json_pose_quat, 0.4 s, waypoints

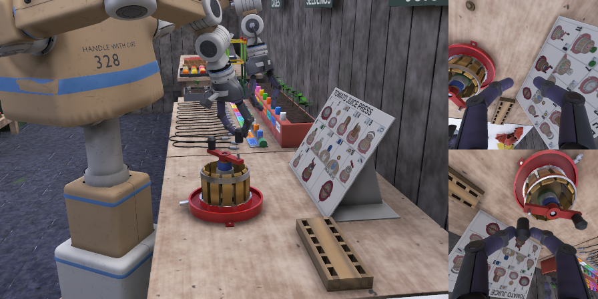R 393 58 241, 11 32 -94, -94 33 0, 18, tips 0 -18 145, 0 16 146. L 376 321 254, 20 -2 -98, 57 81 10, 30, tips 0 23 146, 0 -23 146. Base. Camera 802 -898 533, -40 86 -31, 91 42 -2
{"right": {"position": [0.393, 0.058, 0.241], "rotation": [0.140, -0.571, 0.803, 0.098], "gripper": 0.018, "thumb": [0.000, -0.018, 0.145], "index": [0.000, 0.016, 0.146]}, "left": {"position": [0.376, 0.321, 0.254], "rotation": [0.101, 0.305, 0.947, 0.020], "gripper": 0.030, "thumb": [0.000, 0.023, 0.146], "index": [0.000, -0.023, 0.146]}, "base": [0.000, 0.000, 0.000]}

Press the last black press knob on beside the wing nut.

{"right": {"position": [0.384, 0.070, 0.209], "rotation": [0.139, -0.597, 0.784, 0.104], "gripper": 0.003, "thumb": [0.000, -0.006, 0.141], "index": [0.000, -0.002, 0.138]}, "left": {"position": [0.376, 0.320, 0.254], "gripper": 0.029, "index": [0.000, -0.022, 0.146]}}
